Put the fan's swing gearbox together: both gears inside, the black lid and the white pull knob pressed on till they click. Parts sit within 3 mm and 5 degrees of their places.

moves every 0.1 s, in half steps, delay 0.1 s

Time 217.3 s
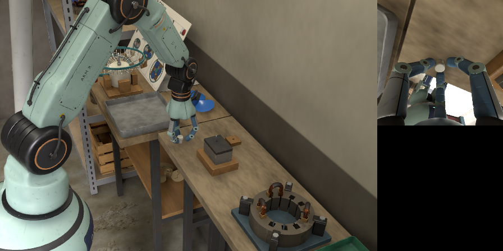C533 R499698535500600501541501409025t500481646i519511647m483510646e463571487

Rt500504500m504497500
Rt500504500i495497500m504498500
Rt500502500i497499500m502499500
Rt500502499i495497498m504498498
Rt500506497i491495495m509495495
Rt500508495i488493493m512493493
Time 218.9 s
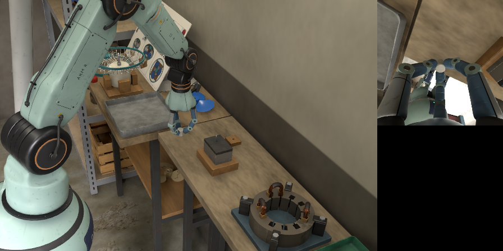C533 R498690534500600501541501409014t500485646i514508646m487507646e461568484

R527458478
R546448462
R559448448
R567452440
R568458440
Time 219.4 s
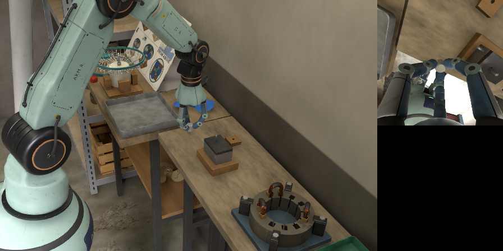C533 R508680527500600501541501409014t500485646i514508646m487507646e460564477

R566466443
R557476452
R542488464
R531498473
R517500485
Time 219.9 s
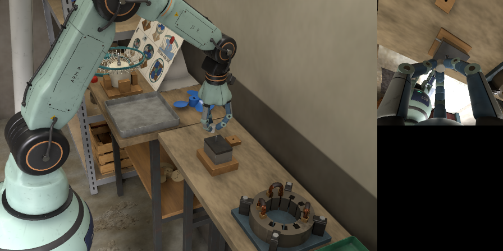C533 R524672512500600501541501409014t500485646i514508646m487507646e463564470

hold
hold
hold
R499506503
R499512503
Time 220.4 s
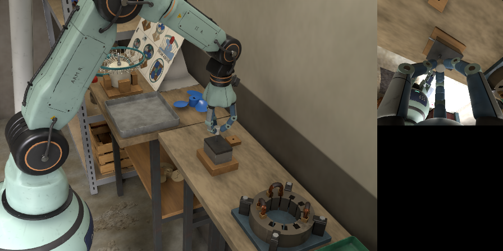C533 R526672510500600501541501409014t500485646i514508646m487507646e464564470

R501514502
R500510500
R500508500
R500510500
R500510500
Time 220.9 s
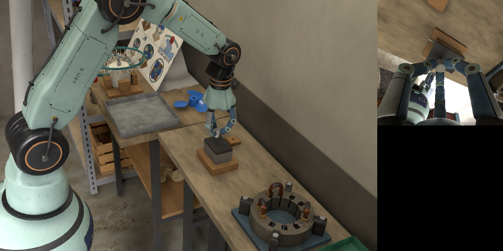C533 R526675511500600501541501409014t500485646i514508646m487507646e465565471

R500510500
R500510500
R500508500
R500508500
R500510500
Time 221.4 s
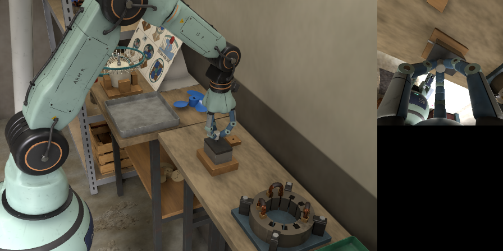C533 R526677511500600501541501409014t500485646i514508646m487507646e466566471

hold
hold
R500500500
R500494500
R500490500
R500488500
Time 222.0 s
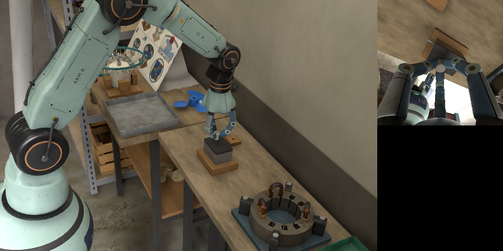C533 R526677511500600501541501409014t500485646i514508646m487507646e466566471

R500492500
R500494500
hold
hold
hold
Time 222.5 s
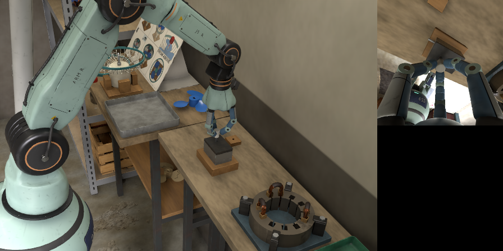C533 R526675511500600501541501409014t500485646i514508646m487507646e465565470

R500504500
R500508500
R500510500
R500510500
R500508500
R500506500
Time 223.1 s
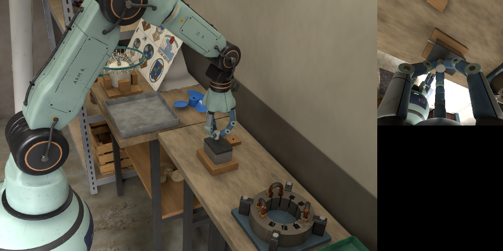C533 R526677511500600501541501409014t500485646i514508646m487507646e466566471

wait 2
R500502500t500504499i495497498m505497498
R500500500t500501500i499500500m501500500
R500498500t500498500i502501500m498501500
R500496500t500496500i503502500m496502500
R500488500t500489500i509505500m490506500
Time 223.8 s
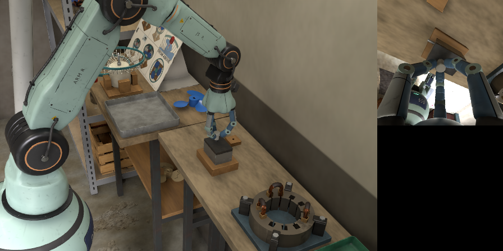C533 R526677511500600501541501409017t500484646i515508647m486508647e466566471

R500476500t500487500i510506500m489507500
R500462500t500491500
R501452502501500497500
R500466509510498488500
R501484515519498480500
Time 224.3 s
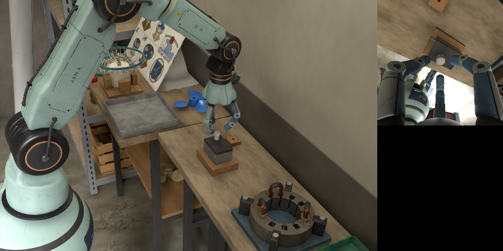C533 R526669511501600501541501409042t500471646i525514646m475515646e462563469

R501494515522498476500
R503494514521498474500
R501492511520498472500
R499490507522500472500
R497490504522500472500
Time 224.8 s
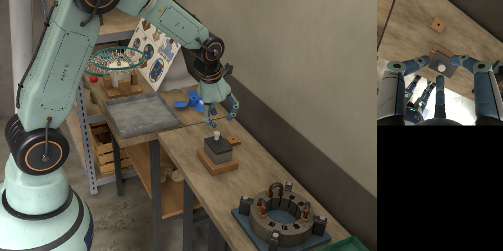C533 R527666515523595519544508410044t500471646i526515646m474515646e453557463

R495488498519500471500
R493484495517502471500
R491482491517502471500
R489480487516504470500
R489476483514504469500
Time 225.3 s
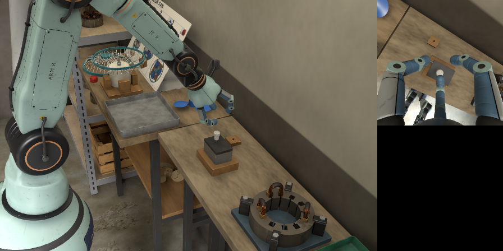C533 R526661515548580535546512412044t500471646i526515646m474515646e443553457

R488474479513504471500
R487474478512504474500
R488478481509504478500
R490484485505504484500
R494490492502502490500
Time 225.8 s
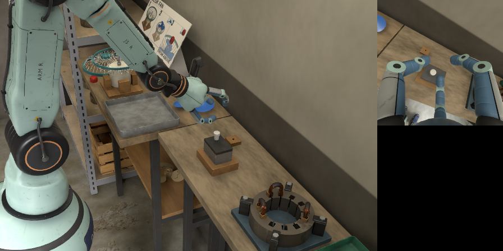C533 R523654510568561541545510411044t500471646i526515646m474515646e434550451

R498498496501500497500
hold
hold
hold
hold
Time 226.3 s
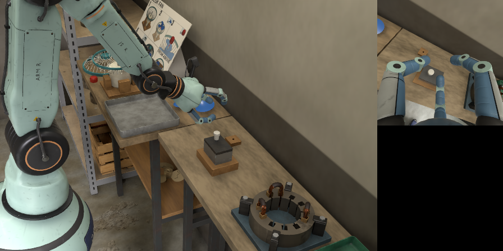C533 R523653509570558542545509411044t500471646i526515646m474515646e433550451

hold
hold
hold
hold
hold
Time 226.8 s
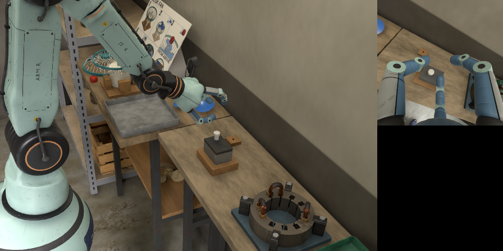C533 R523653509570558542545509411044t500471646i526515646m474515646e433550451

hold
hold
hold
hold
hold
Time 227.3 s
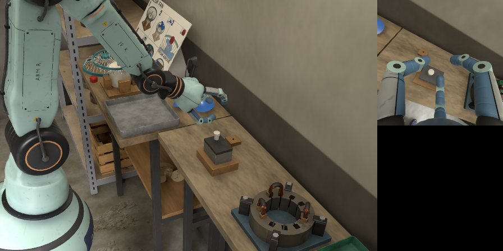C533 R523653509570558542545509411044t500471646i526515646m474515646e433550451

done
